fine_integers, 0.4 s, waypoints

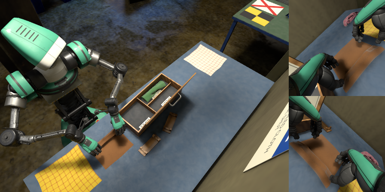R 555 -93 904, -8 7 -99, 96 28 -5, 46, tips 15 17 125, 21 77 125, 4 77 125, -13 78 121, -27 80 109. L 557 74 905, -8 -7 -99, -96 28 6, 45, tips 15 -17 124, 21 -77 125, 4 -77 125, -12 -78 121, -27 -80 109. Base. Camera 1047 -174 2069, -39 41 -82, 70 71 2
55541,-9339,90438,-18250,-24268,-218,4583,1504,1651,12461,2107,7721,12533,374,7749,12524,-1300,7810,12125,-2741,7978,10923,55747,7423,90505,18207,-24320,115,4547,1521,-1668,12445,2106,-7716,12549,414,-7714,12540,-1204,-7800,12128,-2738,-7957,10904,0,0,0

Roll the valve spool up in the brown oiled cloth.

53802,-8438,88725,-18963,-23589,-1754,4611,1515,1627,12461,2103,7749,12529,377,7755,12520,-1297,7817,12121,-2747,7966,10918,53988,6407,88757,18851,-23616,1665,4545,1528,-1660,12447,2100,-7695,12545,418,-7745,12535,-1200,-7808,12125,-2745,-7926,10893,-2,-11,1
